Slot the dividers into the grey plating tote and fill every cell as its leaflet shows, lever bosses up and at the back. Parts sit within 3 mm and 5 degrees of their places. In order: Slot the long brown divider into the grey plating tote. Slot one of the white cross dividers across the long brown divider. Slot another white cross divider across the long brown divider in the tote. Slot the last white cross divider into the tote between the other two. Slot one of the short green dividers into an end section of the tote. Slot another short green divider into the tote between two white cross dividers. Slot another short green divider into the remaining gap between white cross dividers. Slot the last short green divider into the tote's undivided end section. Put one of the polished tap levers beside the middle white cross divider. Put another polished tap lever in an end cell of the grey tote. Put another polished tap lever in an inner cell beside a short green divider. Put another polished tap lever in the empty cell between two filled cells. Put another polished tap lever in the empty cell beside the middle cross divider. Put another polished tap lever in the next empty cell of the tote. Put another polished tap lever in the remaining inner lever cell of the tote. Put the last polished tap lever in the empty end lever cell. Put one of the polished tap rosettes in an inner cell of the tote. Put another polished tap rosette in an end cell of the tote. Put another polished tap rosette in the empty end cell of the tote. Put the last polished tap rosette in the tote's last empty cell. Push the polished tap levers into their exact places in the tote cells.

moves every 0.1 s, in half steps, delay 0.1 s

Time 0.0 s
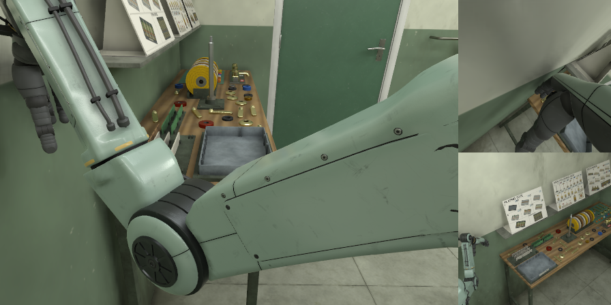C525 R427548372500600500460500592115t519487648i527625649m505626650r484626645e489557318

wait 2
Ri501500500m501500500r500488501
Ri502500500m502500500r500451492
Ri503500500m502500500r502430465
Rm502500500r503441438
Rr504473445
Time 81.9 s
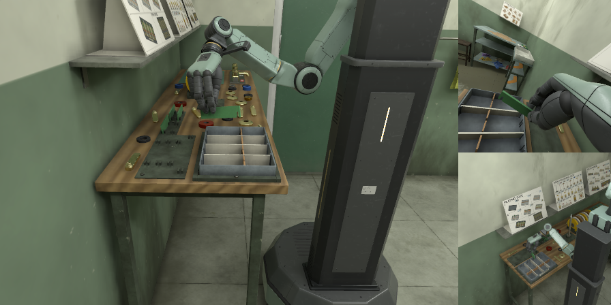C525 R488568462508597476463480409000t519547648i531564650m508565649r487551567e566555523

R515556406516464516500
R514546426513470512500
R511534441509478511500
R506522461506486508500
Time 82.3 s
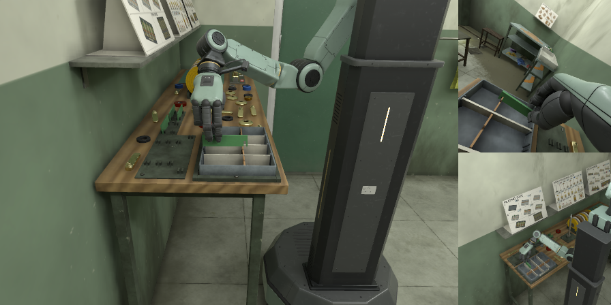C525 R491580442503599490492490401000t519547648i531564650m508565649r487551567e563551511

R505514478504490505500
R502506490
hold
hold
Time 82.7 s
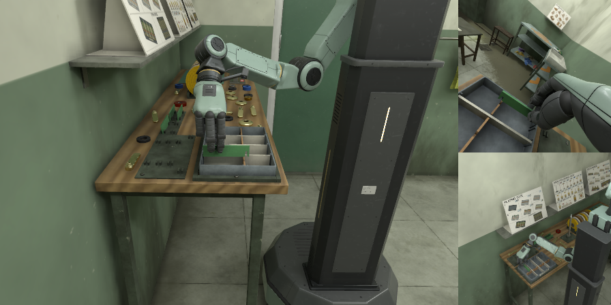C525 R492583437500600493500493400000t519547648i531564650m508565649r487551567e562549507

R500506503496504501500
R498512507493506501500
R500514506
R500512503
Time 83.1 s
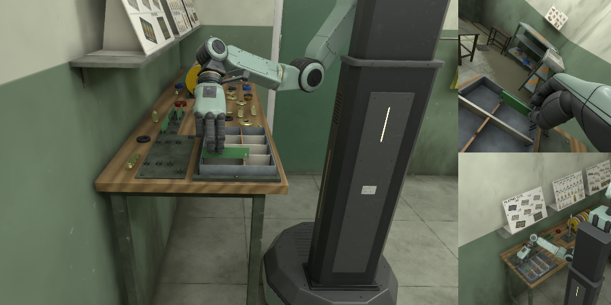C525 R492584437499600491498491400000t519547648i531564650m508565649r487551567e564550509

R500514500
R499514498
hold
hold
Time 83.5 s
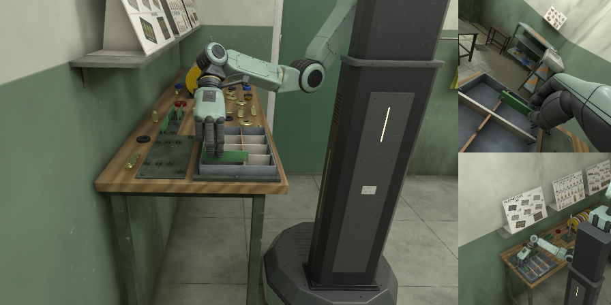C525 R492588437499600490497490401000t519547648i531564650m508565649r487551567e564551509

hold
R500502500
R500506500
R500508500
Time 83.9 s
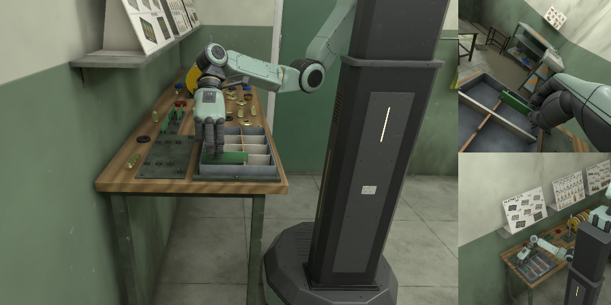C525 R492588437499600490497490401000t519547648i531564650m508565649r487551567e564551509

R500510500501500502500
R500512500
R500512500
R500510500
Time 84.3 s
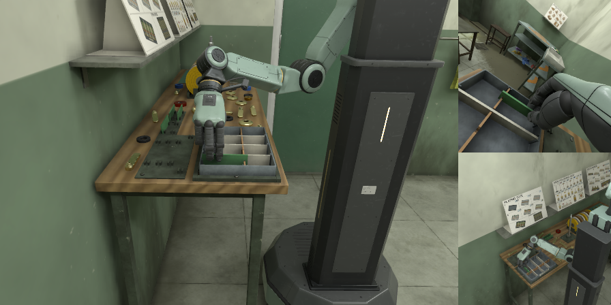C525 R492590437498600491497491400000t519547648i531564650m508565649r487551567e565551509

R500510500
R500510500
R500510500t501518494i497489496
R500510500
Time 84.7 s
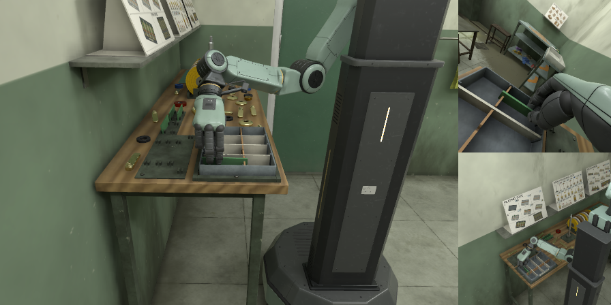C525 R491593437498600491497491400000t519547648i531564650m508565649r487551567e565551509

R500510500
R500510500
hold
hold
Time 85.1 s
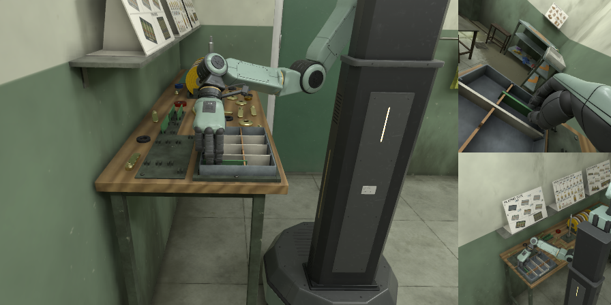C525 R491594437498600490497490401000t519547648i530564650m508565649r487551567e565552509

R500500500
hold
hold
hold
